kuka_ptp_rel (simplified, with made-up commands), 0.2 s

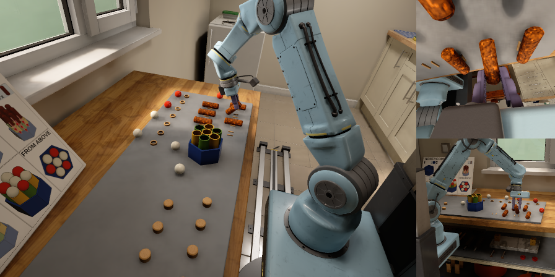R joints 35 35 -15 99 -31 73 -64, 348 -379 66, -39 -2 -92, 1 -100 1, 23. Torso joints 429. Base. Camera 291 450 495, 15 -80 -59, -97 -24 8

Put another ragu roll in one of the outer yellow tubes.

PTP_REL {A1 -3.34, A2 3.99, A3 -2.09, A4 -5.01, A5 -6.83, A6 10.44, A7 -1.61}
GRIP(22.4)
